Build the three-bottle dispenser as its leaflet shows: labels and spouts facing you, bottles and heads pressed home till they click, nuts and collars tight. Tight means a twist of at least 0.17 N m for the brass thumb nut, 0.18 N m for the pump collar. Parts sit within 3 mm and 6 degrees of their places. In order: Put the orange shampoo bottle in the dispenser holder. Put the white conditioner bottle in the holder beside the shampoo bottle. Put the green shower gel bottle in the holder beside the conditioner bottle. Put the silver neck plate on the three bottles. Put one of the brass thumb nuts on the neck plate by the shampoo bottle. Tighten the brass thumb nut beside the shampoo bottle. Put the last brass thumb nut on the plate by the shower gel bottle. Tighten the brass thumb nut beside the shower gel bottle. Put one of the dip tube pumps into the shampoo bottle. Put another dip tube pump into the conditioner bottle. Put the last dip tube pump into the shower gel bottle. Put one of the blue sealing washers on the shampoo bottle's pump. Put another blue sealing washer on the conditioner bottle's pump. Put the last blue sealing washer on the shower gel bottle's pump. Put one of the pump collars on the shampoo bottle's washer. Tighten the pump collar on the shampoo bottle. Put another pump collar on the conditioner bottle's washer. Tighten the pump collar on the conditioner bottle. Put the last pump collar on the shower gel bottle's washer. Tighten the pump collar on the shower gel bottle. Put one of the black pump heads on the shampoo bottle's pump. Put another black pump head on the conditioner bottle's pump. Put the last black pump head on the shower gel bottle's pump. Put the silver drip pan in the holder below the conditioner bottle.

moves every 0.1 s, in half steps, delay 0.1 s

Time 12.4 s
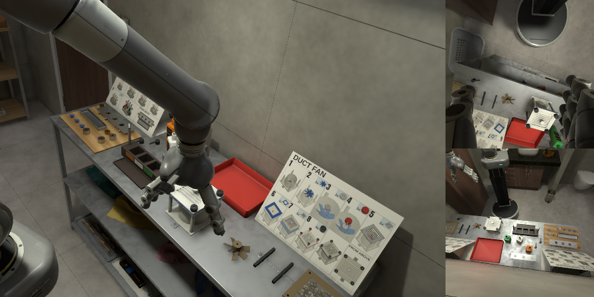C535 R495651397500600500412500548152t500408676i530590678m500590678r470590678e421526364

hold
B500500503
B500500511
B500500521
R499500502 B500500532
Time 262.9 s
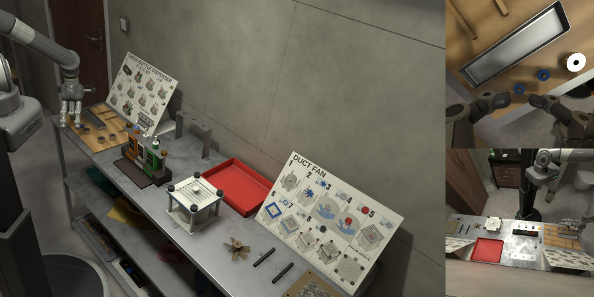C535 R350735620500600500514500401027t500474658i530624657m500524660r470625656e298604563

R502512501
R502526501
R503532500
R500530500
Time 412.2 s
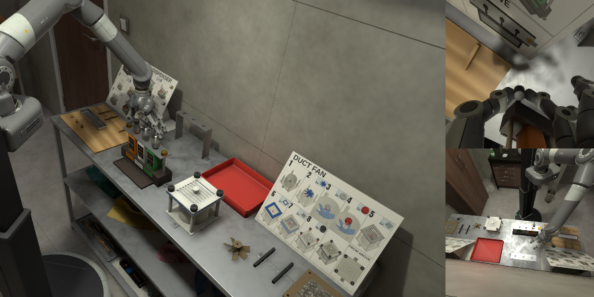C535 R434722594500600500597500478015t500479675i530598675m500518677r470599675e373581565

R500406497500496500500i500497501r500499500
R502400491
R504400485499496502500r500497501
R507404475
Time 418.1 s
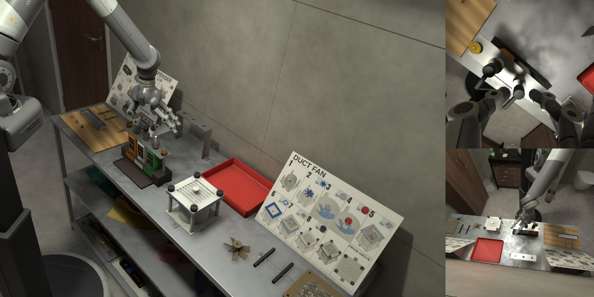C535 R447690549499600499599501487032t500471675i530624657m500527678r470624657e378551539

R498434499
R500434500
R500448500
R500468500
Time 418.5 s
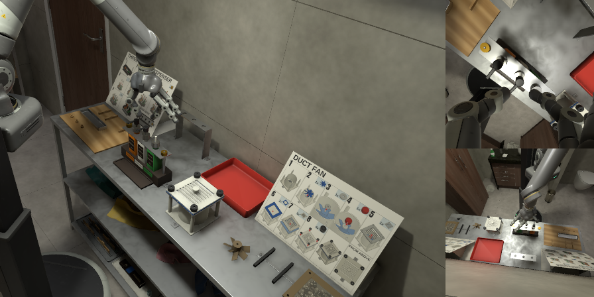C535 R446677549500600500599500487032t500471675i530624657m500527678r470624657e373544534

R502486501
hold
hold
hold
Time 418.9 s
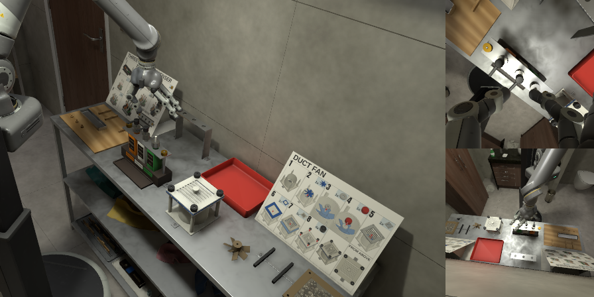C535 R447675549499600499599501487032t500471675i530624657m500527678r470624657e372544533

B500500499
B499500495
B499500488
B499500482
B498500477
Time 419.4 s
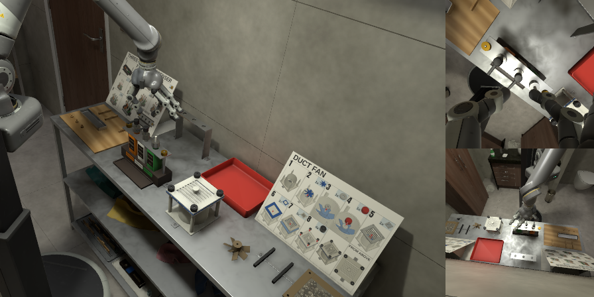C535 R448675546499600499599501484032t500471675i530624657m500527678r470624657e374544532

B497500471
R500500497 B497500465
B496500460
B496500455
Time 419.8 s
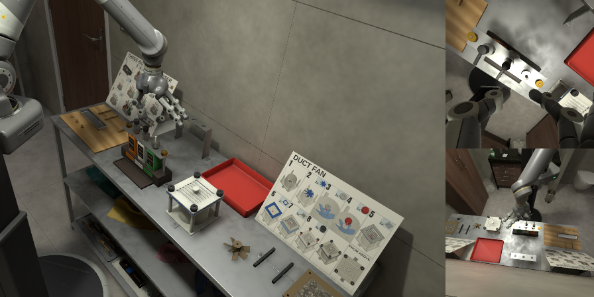C535 R455675535499600499597501475032t500471675i530624657m500527678r470624657e381544527

B495500450
R501500498 B495500446
B494500441
B494500437
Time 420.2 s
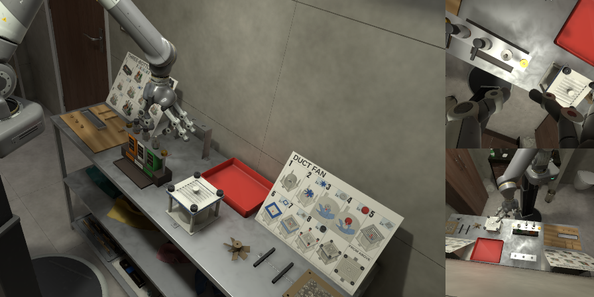C535 R465675514499600500592501460032t500471675i530624657m500527678r470624657e390544518

B494500433
B493500430
B493500427
B493500423
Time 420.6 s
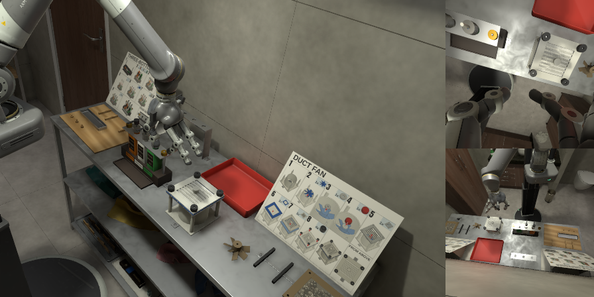C535 R472675486499600500582501442032t500471675i530624657m500527678r470624657e400544505

B493501421
B492501419
R498498499 B492501417
B492501416
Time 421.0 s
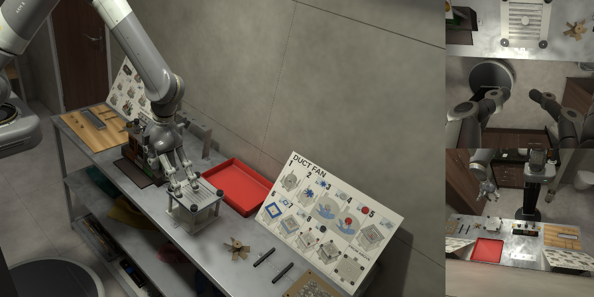C535 R472675451499600500565501424032t500471675i530624657m500527678r470624657e407544487

B492501415
R500500500 B492501415
R500500500498500499500 B492500415
B492500416
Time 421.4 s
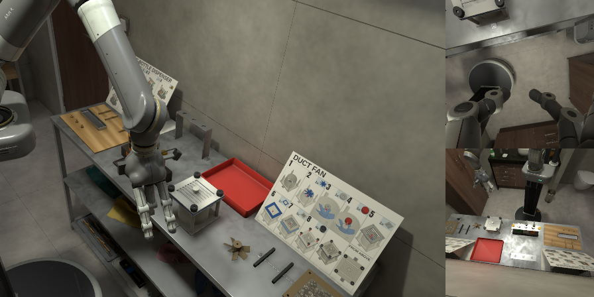C535 R463675415499600500543501410032t500471675i530624657m500527678r470624657e409543467

B492500416
B492500417
B492500418
B492500420
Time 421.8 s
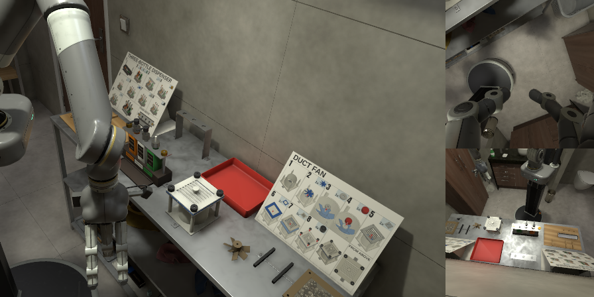C535 R446675384499600500519500402032t500471675i530624657m500527678r470624657e407543448

B493500423
B493500426
B493500429
B494500433
